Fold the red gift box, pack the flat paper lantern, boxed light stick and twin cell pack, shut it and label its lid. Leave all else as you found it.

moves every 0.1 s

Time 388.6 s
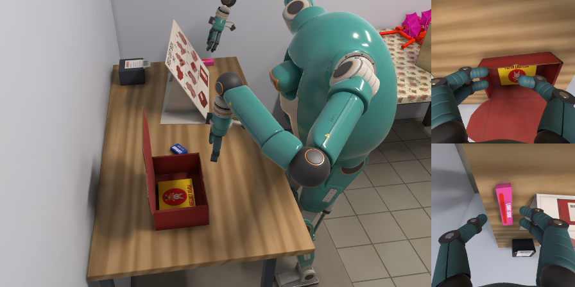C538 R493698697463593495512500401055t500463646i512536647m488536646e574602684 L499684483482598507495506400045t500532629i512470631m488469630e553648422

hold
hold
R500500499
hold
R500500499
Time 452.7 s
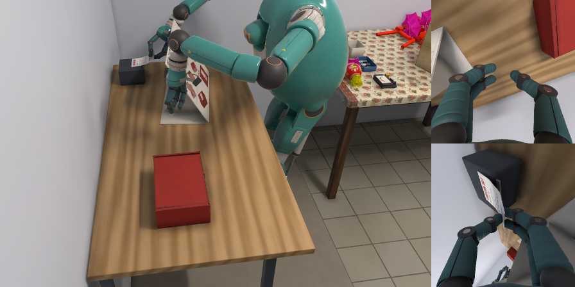C538 R429696669446562443570571510000t500492645i512505645m488506646e507646759 L465681539486599498464493407024t500521645i512480647m488480647e540635510

R503479513
R500476515
R495466514500501501500
R490455514500502502500
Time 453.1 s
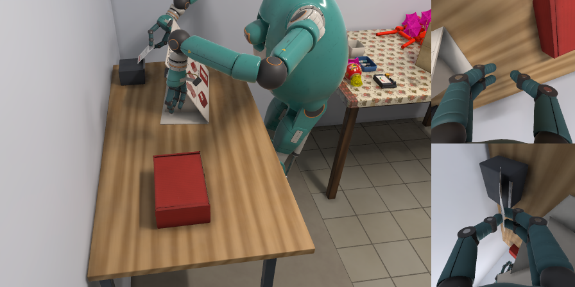C538 R429684675445561443569571510000t500492645i512505645m488506646e510637763 L465681539486599498464493407024t500521645i512480647m488480647e540635510

R489450512500502503500
R491450510499501503500
R494450506499502503500
R496450501500502504500
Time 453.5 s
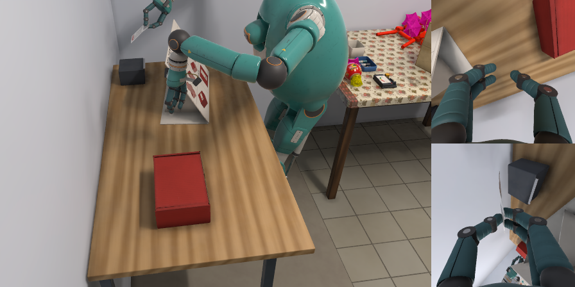C538 R425662679441558445566574507000t500492645i512505645m488506646e512627765 L465681539486599498464493407024t500521645i512480647m488480647e540635510

R499453490500502504500
R501458481500502504500
R503464471499502504500
R505471465499502503500
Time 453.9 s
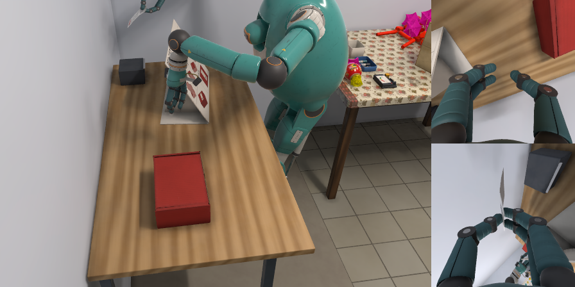C538 R426644672436555446562578506000t500492645i512505645m488506646e509623761 L465681539486599498464493407024t500521645i512480647m488480647e540635510

R505479467500502502500
R504486474
R502493486500500501500
hold
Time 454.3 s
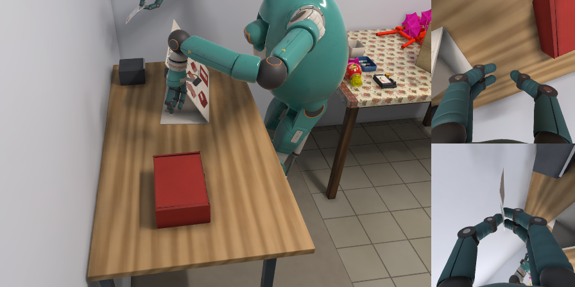C538 R427637661434553447560580505000t500492645i512505645m488506646e502622755 L465681539486599498464493407024t500521645i512480647m488480647e540635510

hold
Ri500494497
hold
hold
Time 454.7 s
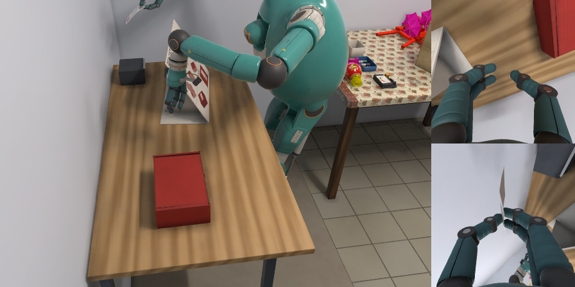C538 R427637661434553447560580505000t500492645i512505645m488506646e502622755 L465681539486599498464493407024t500521645i512480647m488480647e540635510

R499501500
hold
R500501499
hold
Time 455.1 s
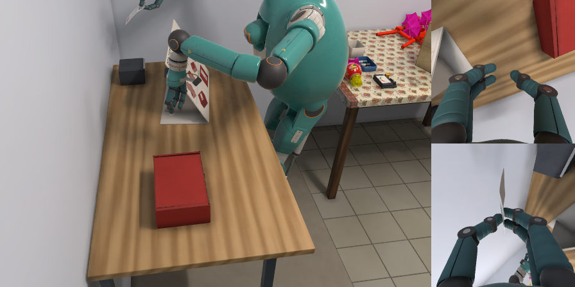C538 R427637661434553447560580505000t500492645i512505645m488506646e502622755 L465681539486599498464493407024t500521645i512480647m488480647e540635510

hold
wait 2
B500502500
B500505500
B500508500
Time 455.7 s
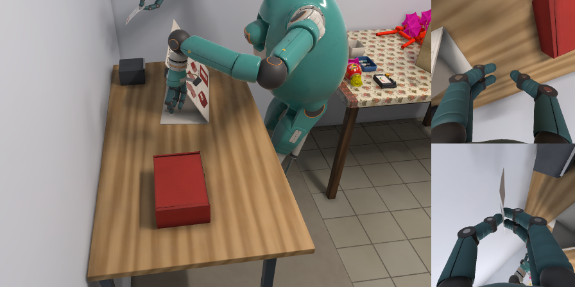C538 R427637660434553447560580505000t500492645i512505645m488506646e502622754 L465681538486599498464493407024t500521645i512480647m488480647e540635509

B500510500
B499513500
B499515500
B499517500
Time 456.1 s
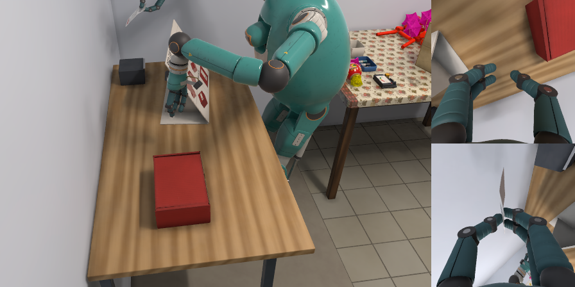C538 R428637655434553447560580505000t500492645i512505645m488506646e503622749 L466681533486599498464493407024t500521645i512480647m488480647e541635504

B500519500
B500522500
B499524500
B499526500
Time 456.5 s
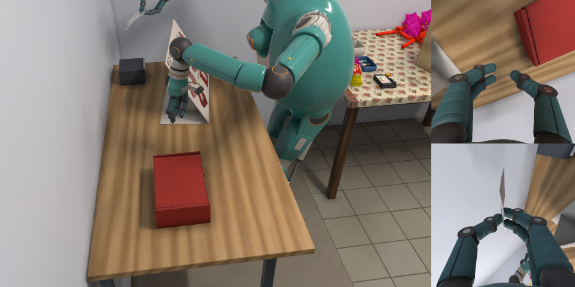C538 R430637645434553447560580505000t500492645i512505645m488506646e504622740 L467681524486599498464493407024t500521645i512480647m488480647e543635495

B499528500
B499530500
B499531500
B499533500
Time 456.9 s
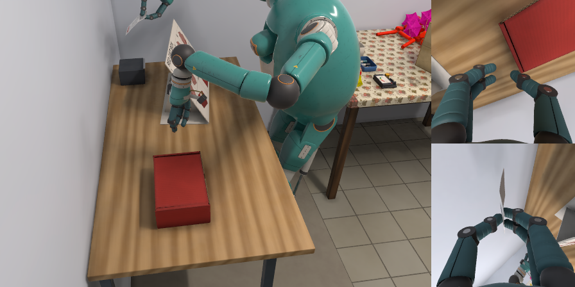C538 R432637633434553447560580505000t500492645i512505645m488506646e507622727 L470681511486599498464493407024t500521645i512480647m488480647e545635482

B499534500
B499535500
B499537500
B499538500
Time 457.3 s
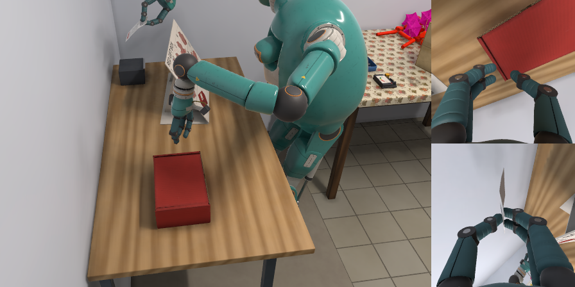C538 R435637617434553447560580505000t500492645i512505645m488506646e509622711 L472681496486599498464493407024t500521645i512480647m488480647e548635467

B499538500
B498539500
B498540500
B499540500
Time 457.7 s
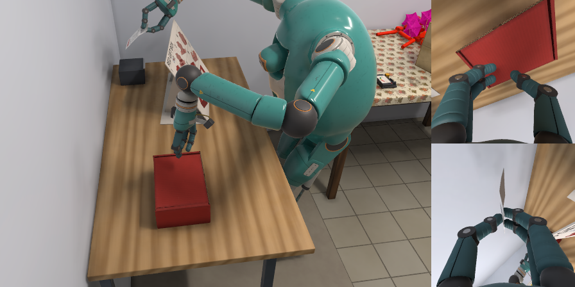C538 R438637601434553447560580505000t500492645i512505645m488506646e513622695 L475681479486599498464493407024t500521645i512480647m488480647e551635450

B499540500
B499540500
B499539500
B499539500
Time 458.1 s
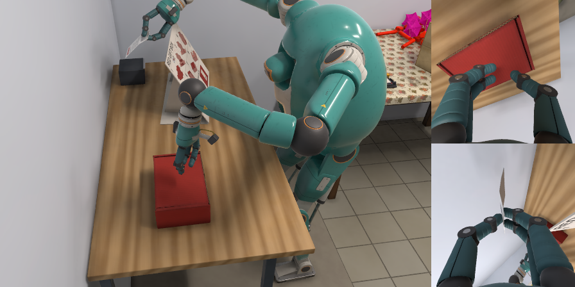C538 R441637583434553447560580505000t500492645i512505645m488506646e515622677 L478681461486599498464493407024t500521645i512480647m488480647e554635433

B498538500
B498538500
B499537500
B499536500
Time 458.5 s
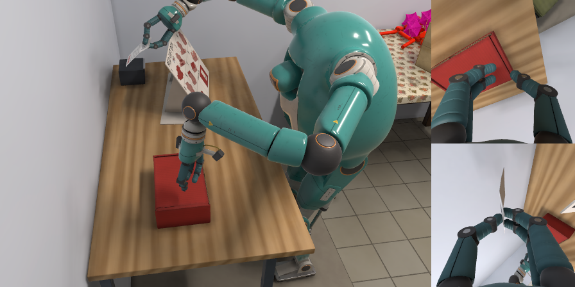C538 R444637567434553447560580505000t500492645i512505645m488506646e518622661 L481681445486599498464493407024t500521645i512480647m488480647e557635416

B499535500
B499534500
B499532500
B499530500
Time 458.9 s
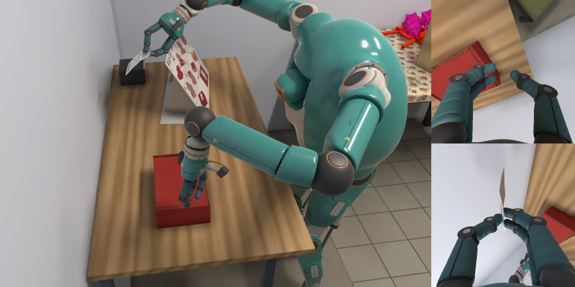C538 R447637552434553447560580505000t500492645i512505645m488506646e521622646 L484681430486599498464493407024t500521645i512480647m488480647e559635401

Rt500506498i500493497m500496499 B499528500
B499526500
B499525500
B499523500
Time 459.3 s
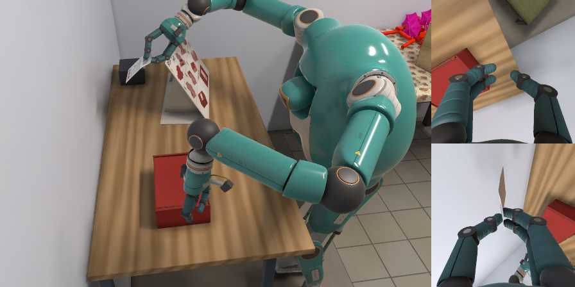C538 R449637540434553447560580505000t500492645i512504645m488507646e523622635 L486681419486599498464493407024t500521645i512480647m488480647e561635390

B499520500
B500518500
B500516500
B500514500
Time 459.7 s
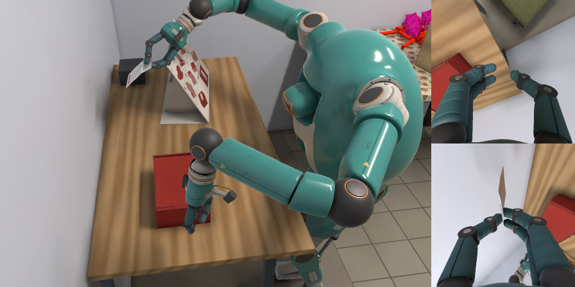C538 R450637532434553447560580505000t500492645i512504645m488507646e524622627 L487681411486599498464493407024t500521645i512480647m488480647e563635382

B499511500
B499508500
B500506500
hold
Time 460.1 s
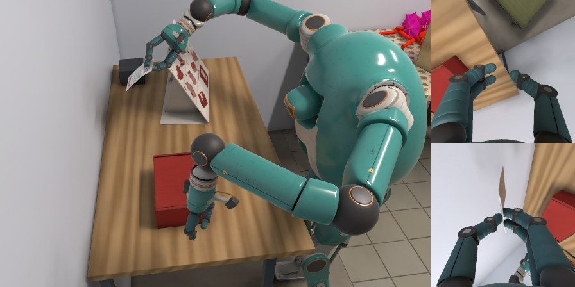C538 R451637529434553447560580505000t500492645i512504645m488507646e525622623 L488681407486599498464493407024t500521645i512480647m488480647e564635378

hold
hold
hold
hold
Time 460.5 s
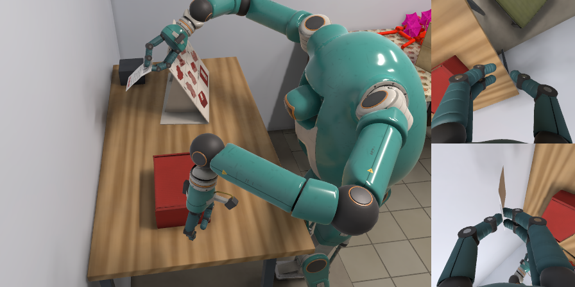C538 R451637529434553447560580505000t500492645i512504645m488507646e525622623 L488681407486599498464493407024t500521645i512480647m488480647e563635378

hold
hold
hold
R504505491 L496501506
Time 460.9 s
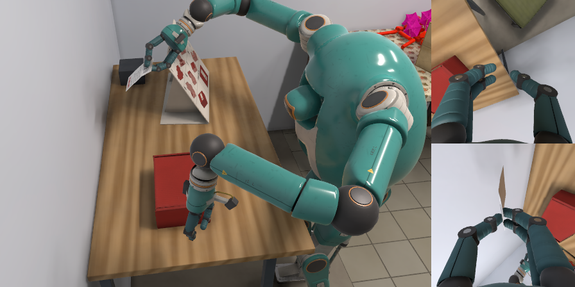C538 R451637528434553447560580505000t500492645i512504645m488507647e525622623 L488681407486599498464493407024t500521645i512480647m488480647e563635378

R509511480499499501500 L492502513500499499500
R513518468499498502500 L486503521500499497500
R517522460499497502500 L483503527500498497500
R519524457499497501500 L481503529499498498500
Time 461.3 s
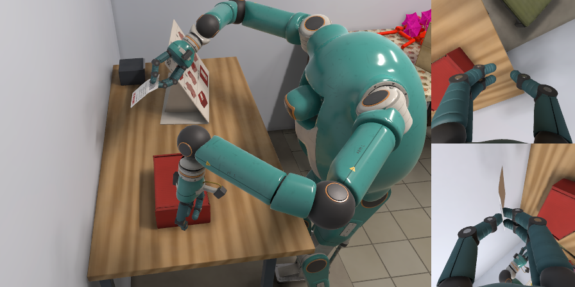C538 R457646513434551444558581506000t500492645i512504645m488507647e520628617 L482682417490599497465494406024t500521645i512480647m488480647e555638383

R519525458499497502500 L482503529499498497500
R520528461499497502500 L482503530500499497500
R521531464499498502500 L481504529500499498500
R521535467498498502500 L481504529500498498500
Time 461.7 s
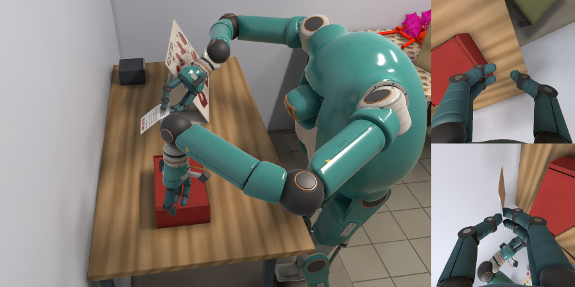C538 R466658497435548441556583506000t500492645i512504645m488507647e513639606 L474683429494600497467495406024t500521645i512480647m488480647e543640394

R521537470498497502500 L482503529500498497500
R522540473499497501500 L482503529500498497500
R522541474499497501500 L482503529499498498500
R523542474499497502500 L482504529499499498500
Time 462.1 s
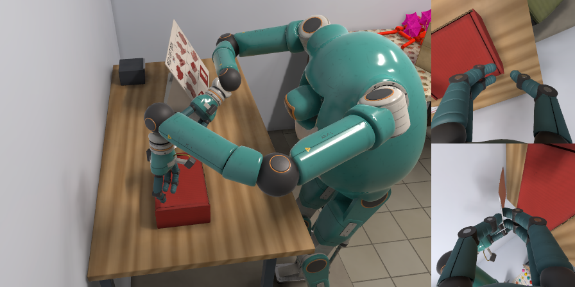C538 R475676484437546437554584507000t500492645i512504645m488507647e512654596 L466685442499600496470496405024t500521645i512480647m488480647e532640407

R521539476499498502500 L483503527500499498500
R513524486 L489502517
hold
R501500500 L500499500500500500500
